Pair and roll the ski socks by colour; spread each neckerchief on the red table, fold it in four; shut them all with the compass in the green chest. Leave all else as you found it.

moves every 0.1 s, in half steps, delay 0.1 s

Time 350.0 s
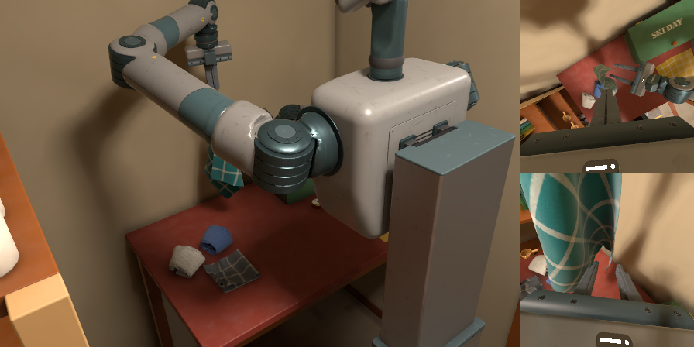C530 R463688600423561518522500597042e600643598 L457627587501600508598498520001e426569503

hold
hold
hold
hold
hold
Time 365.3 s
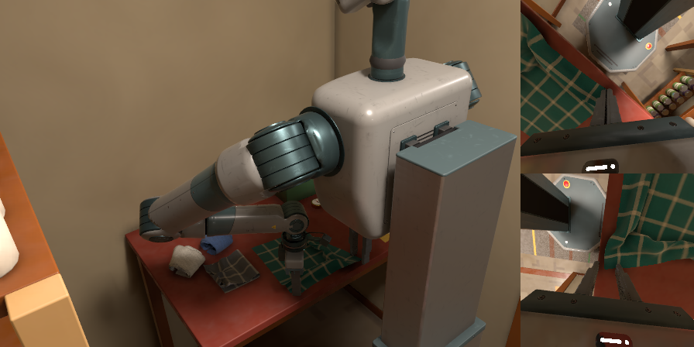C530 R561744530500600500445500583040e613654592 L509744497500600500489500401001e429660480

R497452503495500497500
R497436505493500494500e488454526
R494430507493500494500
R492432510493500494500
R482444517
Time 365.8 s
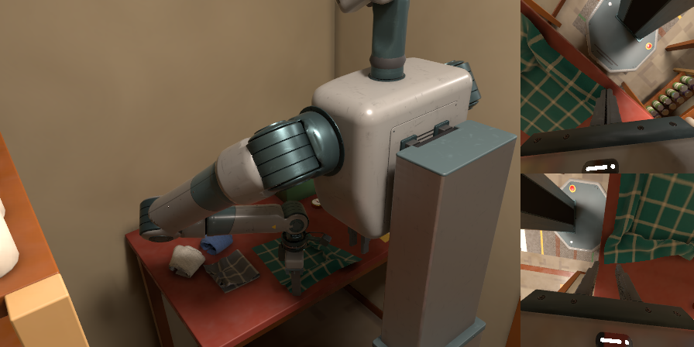C530 R560733530502600495445505583040e612648596 L509744497500600500489500401001e429660480

R469456528
R450464542502502500500
R431468555e462456523
R417472564503504503500e453454520
R408474568503504503500
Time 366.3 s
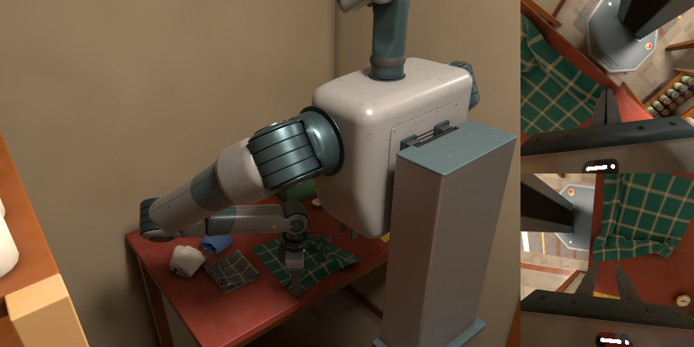C530 R552725538503600495445506584040e608640600 L509744497500600500489500401001e429660480

R406480566503504503500
R409486562
R415494553503502503500
R418502546503500503500
R420512540503498503500
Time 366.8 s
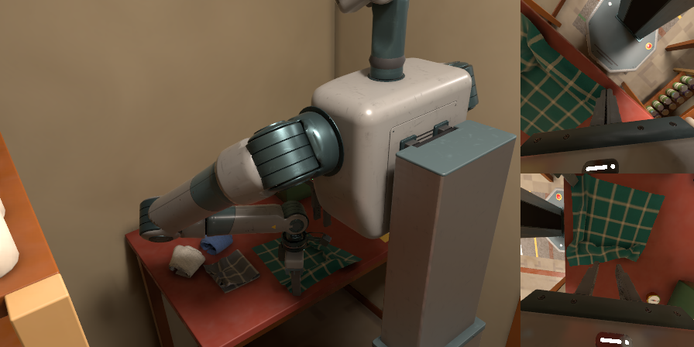C530 R533722551502600496447504585040e598633603 L509744497500600500489500401001e429660480

R423518536503496503500e444498496
R426522531503496503500
R431524528503496503500
R440522524503498503500
R451518520503498503500
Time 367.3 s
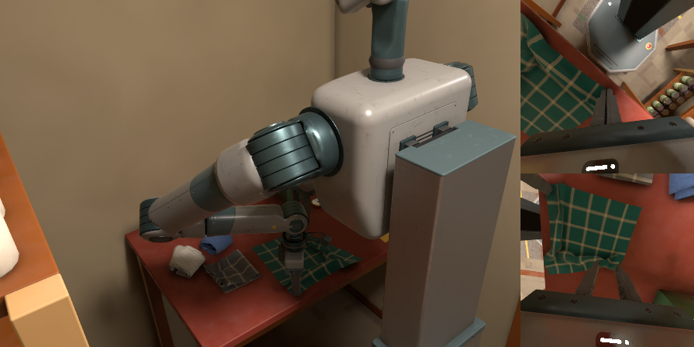C530 R519726558501600498445502584040e587633602 L509744497500600500489500401001e429660480

R469510512
R485504505
hold
hold
hold
R500512498
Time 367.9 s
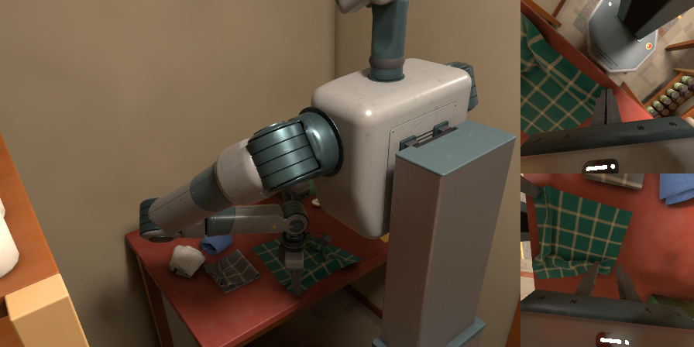C530 R512728561500600499445500583040e582634600 L509744497500600500489500401001e429660480

R501524496
R501538496
R501544496
R501544496
R501542494
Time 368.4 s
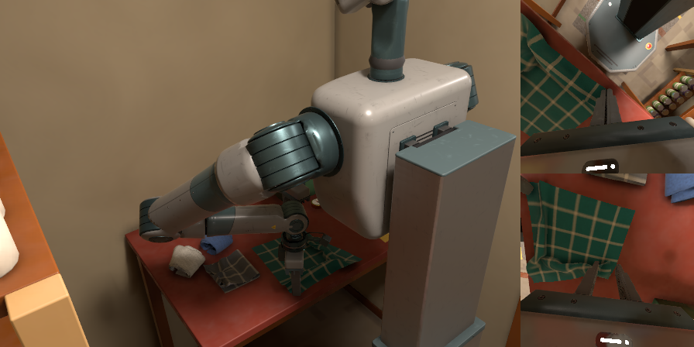C530 R512734560500600499445500583040e582637599 L509744497500600500489500401001e429660480

R500536498
R502532498
R502526500
R502520500
hold
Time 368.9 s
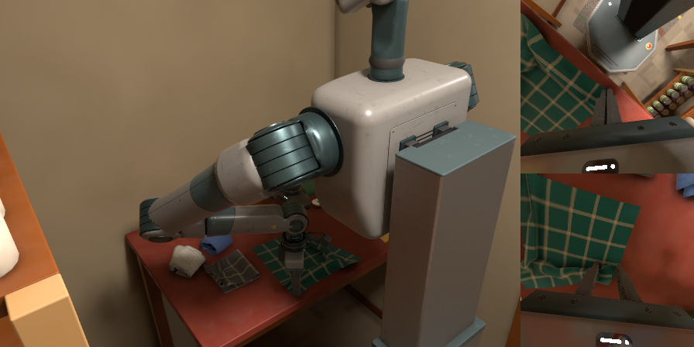C530 R512742560500600499445500583040e582642597 L509744497500600500489500401001e429660480

hold
hold
R500498498500500500495
hold
hold
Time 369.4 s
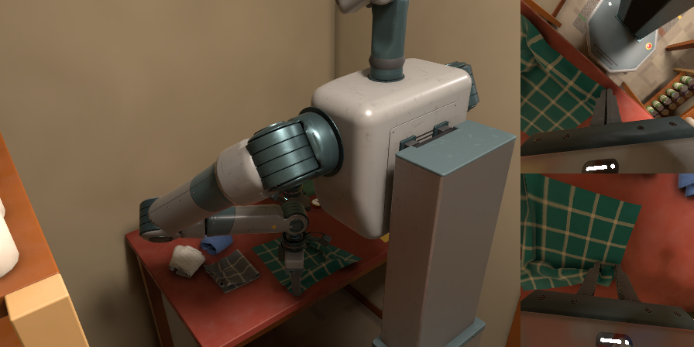C530 R512743560500600499444500583035e582643597 L509744497500600500489500401001e429660480

hold
R500498498500500500487
hold
R500498500500500500490
R500498500502500500490
R500498500502500500497
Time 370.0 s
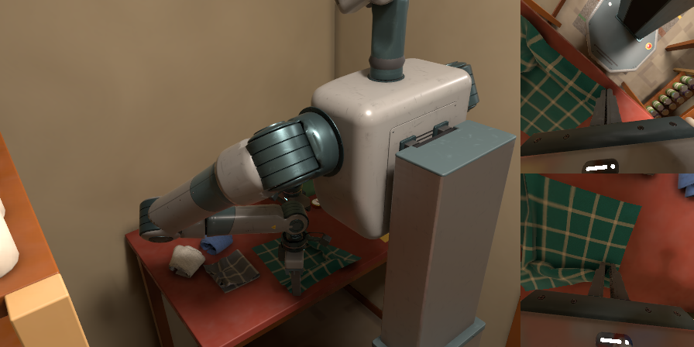C530 R512743560500600499444500583012e581643596 L509744497500600500489500401001e429660480

hold
hold
R502498498500500500495
hold
R500498500
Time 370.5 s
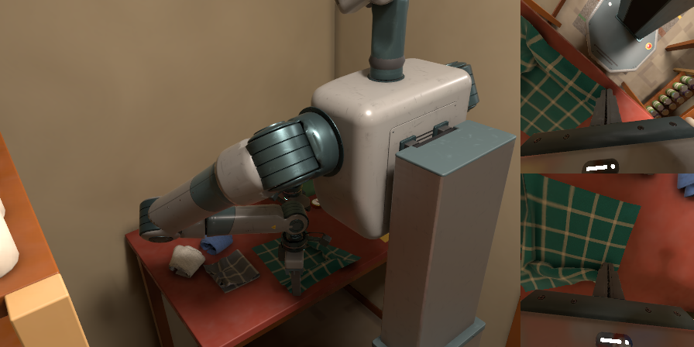C530 R512743560500600500444500583002e581643596 L509744497500600500489500401001e429660480

R500498500
hold
hold
hold
hold
hold
R502500500
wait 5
R504486501500508500500
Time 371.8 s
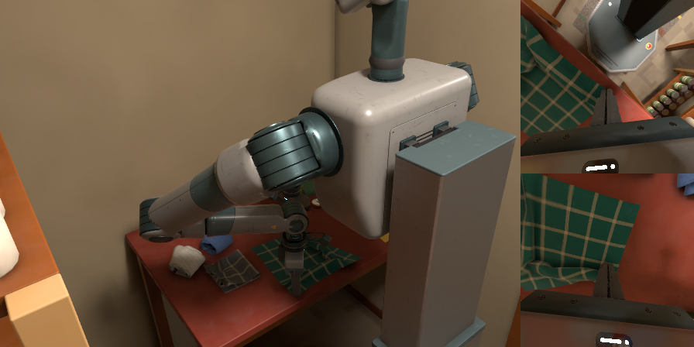C530 R512743561500600500445500583002e581643597 L509744497500600500489500401001e429660480

R505474503500518500500
R507462508500530500500e510484508
R507458508500536500500e514484509
R508462510500538500500e516484510
R510468512500540500500
